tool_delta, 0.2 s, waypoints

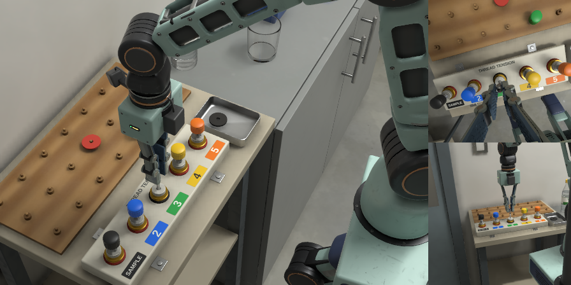R -92 853 677, -1 100 0, 47 0 88, 12. Camera 961, 1 76 65, 100 -1 0

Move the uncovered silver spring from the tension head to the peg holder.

R529484481500500500497
